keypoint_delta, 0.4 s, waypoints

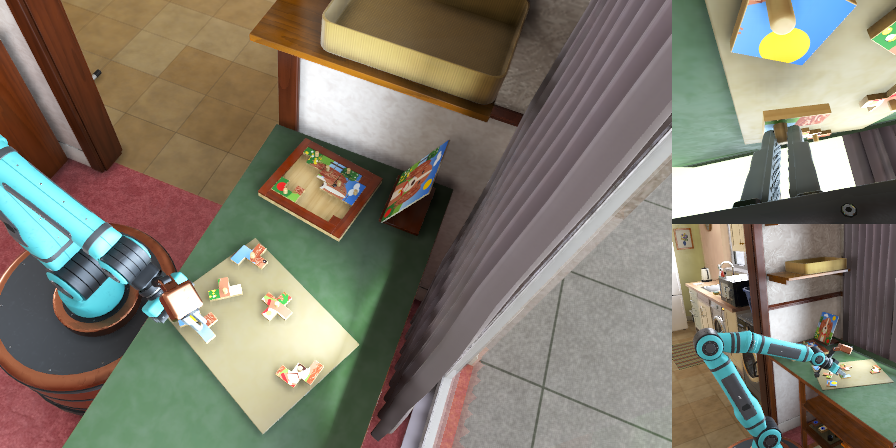R -231 1167 446, 66 65 -37, 49 1 87, 9. Camera 1239, 7 84 53, 100 -8 0

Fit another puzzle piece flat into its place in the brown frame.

R581479638513499521502499508
